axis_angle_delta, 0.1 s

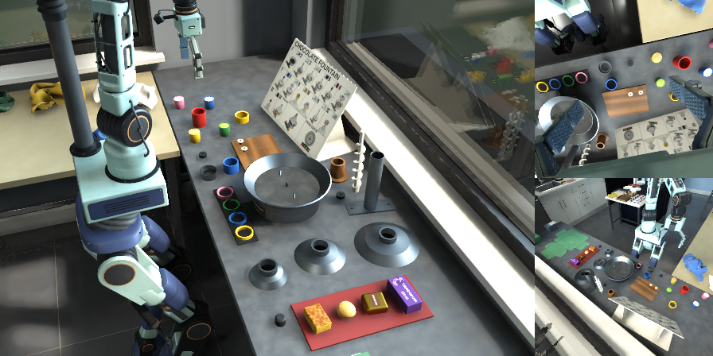R 281 275 1125, 1 0 -100, -2 100 0, 136. Base. Camera -76 -1336 1971, 28 74 -62, 94 -35 0

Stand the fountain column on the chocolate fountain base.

position: 3.2 -3.4 -0.4; rotation: 0.03 -0.27 0.96 4.2; gripper: 9.6
